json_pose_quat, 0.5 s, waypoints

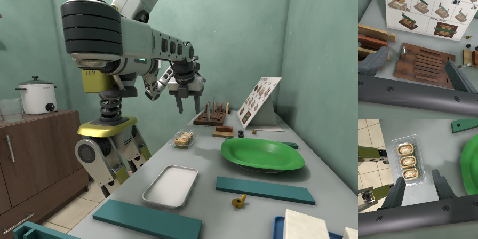R 331 -84 156, 3 42 -91, 100 -8 0, 52. L 314 501 248, 76 -4 -65, -4 -100 1, 110. Base. Camera 454 -725 275, -24 94 -23, 97 24 -1
{"right": {"position": [0.331, -0.084, 0.156], "rotation": [0.147, -0.716, -0.664, -0.159], "gripper": 0.052}, "left": {"position": [0.314, 0.501, 0.248], "rotation": [0.014, 0.908, -0.016, 0.419], "gripper": 0.110}, "base": [0.000, 0.000, 0.000]}

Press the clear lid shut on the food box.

{"right": {"position": [0.352, -0.108, 0.172], "rotation": [0.147, -0.716, -0.664, -0.158], "gripper": 0.080}}
